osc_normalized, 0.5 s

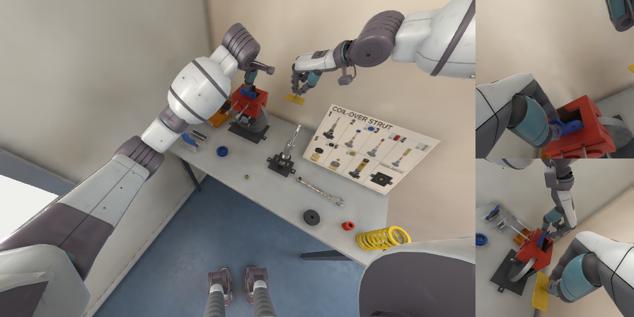R 688 -272 350, 27 -6 -96, 67 73 14, 0, tips 22 48 153, 25 66 156, 9 55 83. L 788 -95 307, 18 8 -98, -91 39 -14, 0, tips 19 -46 152, 25 -69 154, 9 -56 79. Base. Camera 157 -5 717, 54 -4 -84, -7 -100 0

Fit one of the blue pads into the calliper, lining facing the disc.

[0.000, 0.000, 0.000, 0.000, 0.000, 0.000, 1.00, 0.000, 0.000, 0.000, 0.000, 0.000, 0.000, 0.000, 0.000, 0.000, 0.001, 0.015, 0.127, -0.313, 0.165, -0.048, 1.00, 0.029, -0.146, -0.055, 0.025, 0.145, -0.068, 0.000, 0.014, 0.053, 0.000, 0.000, 0.000]
